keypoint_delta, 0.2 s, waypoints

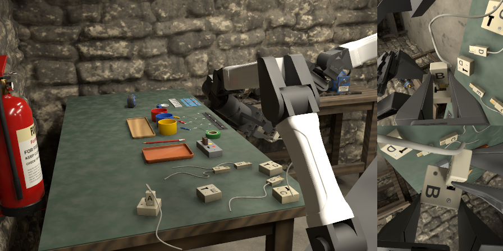R 238 346 1058, -47 60 65, -86 -49 -17, 56. L 224 355 993, 66 59 47, -52 80 -29, 24. Camera 1357, -1 31 95, 100 3 0

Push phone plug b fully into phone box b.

R501500500491495499508505503 L500498501505491506494507499
